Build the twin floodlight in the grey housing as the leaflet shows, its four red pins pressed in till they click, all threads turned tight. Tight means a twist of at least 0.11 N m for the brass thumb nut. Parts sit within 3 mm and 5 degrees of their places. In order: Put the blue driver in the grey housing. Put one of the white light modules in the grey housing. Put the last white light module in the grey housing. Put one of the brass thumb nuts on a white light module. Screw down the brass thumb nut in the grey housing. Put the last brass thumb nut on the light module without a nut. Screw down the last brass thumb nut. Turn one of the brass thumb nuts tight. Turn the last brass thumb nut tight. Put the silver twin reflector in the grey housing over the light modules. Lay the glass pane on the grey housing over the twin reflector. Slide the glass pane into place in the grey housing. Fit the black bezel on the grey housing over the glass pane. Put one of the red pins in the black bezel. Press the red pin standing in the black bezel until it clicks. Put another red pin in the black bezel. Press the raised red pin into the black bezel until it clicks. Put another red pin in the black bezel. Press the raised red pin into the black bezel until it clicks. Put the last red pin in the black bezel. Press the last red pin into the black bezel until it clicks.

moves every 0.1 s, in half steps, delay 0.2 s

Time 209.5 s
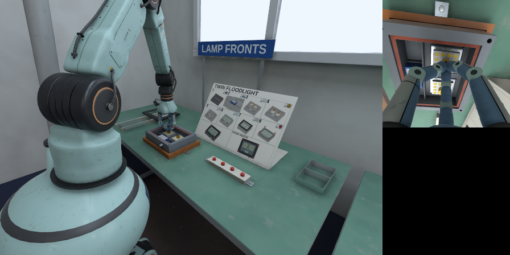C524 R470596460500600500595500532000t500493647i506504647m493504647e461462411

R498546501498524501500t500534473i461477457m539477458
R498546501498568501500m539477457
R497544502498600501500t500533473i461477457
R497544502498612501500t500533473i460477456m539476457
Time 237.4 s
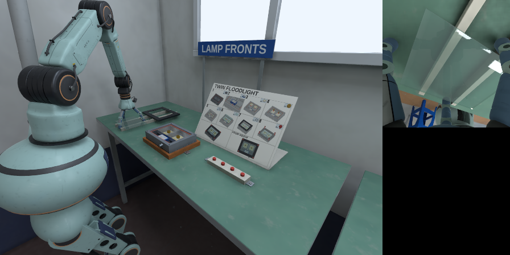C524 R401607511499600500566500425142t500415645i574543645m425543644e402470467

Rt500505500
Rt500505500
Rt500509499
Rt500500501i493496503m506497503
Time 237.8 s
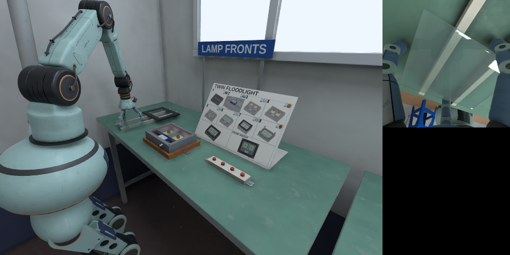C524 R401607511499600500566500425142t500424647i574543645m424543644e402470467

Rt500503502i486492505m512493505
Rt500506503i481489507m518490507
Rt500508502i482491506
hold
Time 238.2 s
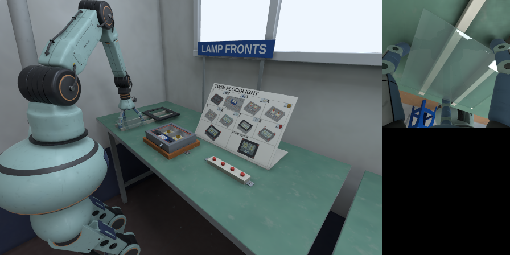C524 R401607511500600500566500425142t500429648i571539647m426541645e402470467

hold
hold
R500494500
R501488498
R505478498i483495505
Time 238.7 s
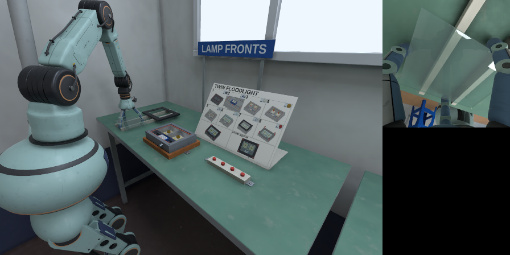C524 R401607511500600500566500425139t500430649i571537647m427539646e402470466

R513470492m517495505
R532464477500498500500
R553462464
R571464451498498499500
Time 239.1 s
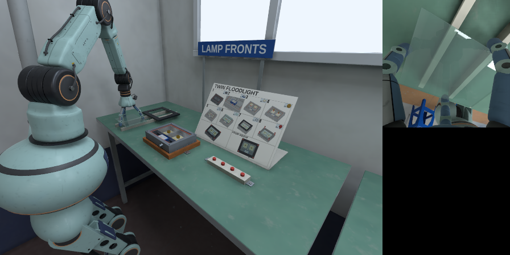C524 R403602510499600500566500425139t500430649i571537647m427539646e403467464

R582466445498498499500
R585470442
R586476440
R586480440i482495505
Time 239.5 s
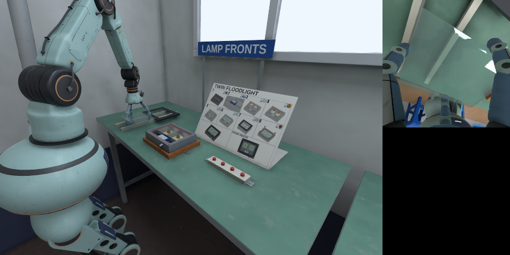C524 R419594499499600500568501426139t500430649i571538647m427539646e410459455

R588482438
R588484440
R588486438499502497500m517496505
R588490440
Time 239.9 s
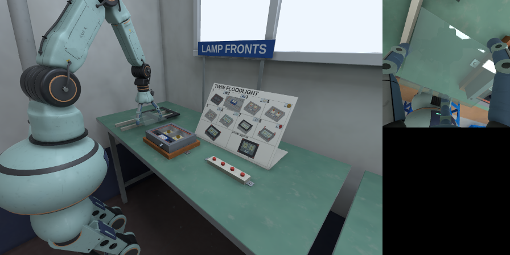C524 R440590484499600500568501426139t500430649i571538647m427539646e421453442

R588492438499502497500
R585496442i482496505
R582502445498502499500
R571508451
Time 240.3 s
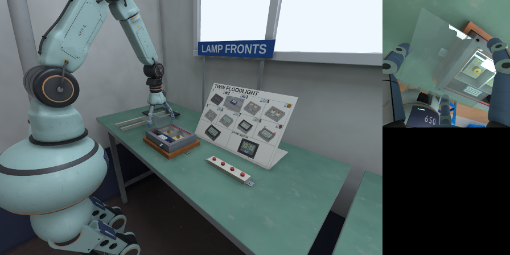C524 R459588471499600500567501425139t500430649i571538647m427539646e428452435

R554510462
R534514476
R520514486
R508508495
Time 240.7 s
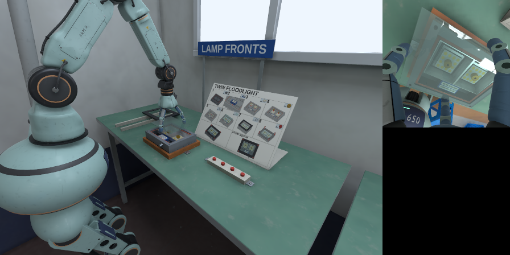C524 R471591462499600500566501425139t500431649i571538647m427539646e435455432

hold
hold
hold
R495504502501500498500
R492510505
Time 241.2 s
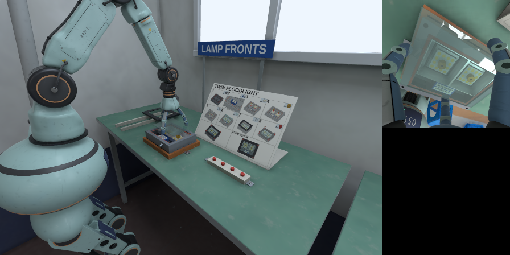C524 R472592461499600500566500425139t500431649i571538647m427539646e436456432

R490514505
R492514505m517496505
R495512502
R499510502t500504501i487496504m513497504
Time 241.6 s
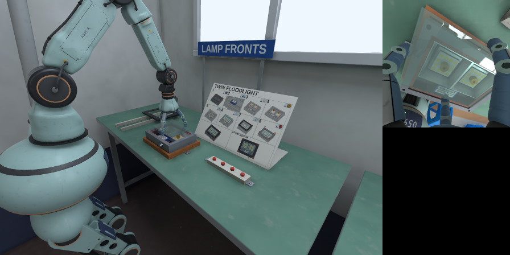C524 R470594462500600500566500425139t500431649i571538647m427539646e437457434

Rt500501500i496499501m504499501
R500500500t500499500i501501499m499500500
Rt500497500i503502498m498501499
Rt500495500i504502498m496502498
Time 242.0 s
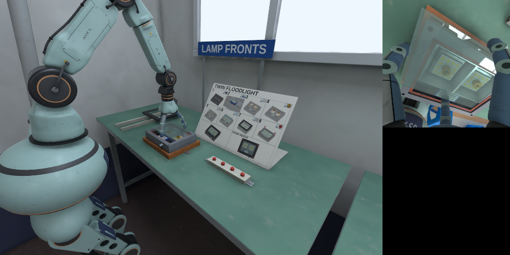C524 R470596463500600500566500425140t500430649i571538647m426540645e437458435

Rt500488497i506505496m496504497
Rt500488496i503504498m499503499
Rt500491496i500502499m501502500
Rt500495498m502500501
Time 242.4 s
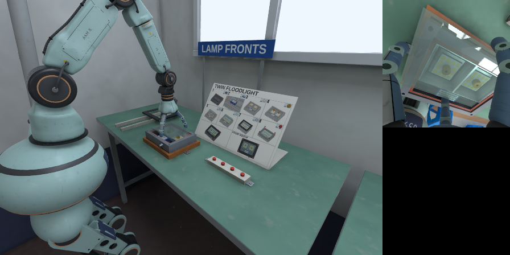C524 R470596463500600500566500425142t500421647i576542644m422543643e437458435

hold
hold
Ri500501500
hold
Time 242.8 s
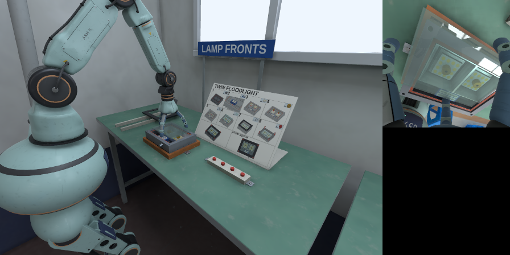C524 R470596463500600500566500425142t500413644i576544644m425543644e437458435

Rm501500500
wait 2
R500492500
R501486498
R505490485
R512496472
R509500469
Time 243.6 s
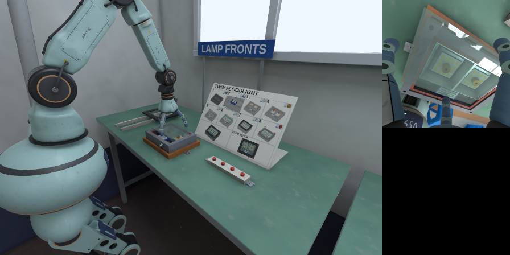C524 R470594461500600500566500425142t500413644i576544644m425543644e437456433

R504500472
R499500474
R500502477t500500499
R502502482
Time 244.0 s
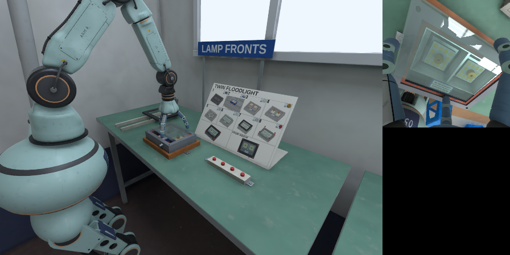C524 R471594455500600500566500425142t500413644i576544643m425543644e437455430

R507504488
R507504492
R507502492
R505502491501498498500t500501501m501501501
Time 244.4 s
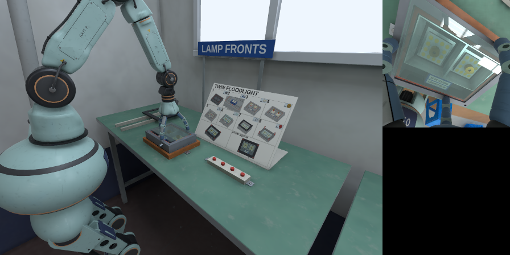C524 R472594452500600500566500425142t500412643i576544643m424543643e438455429

R503502492
R496502494
R489504496500500500500t500502502
R487504495
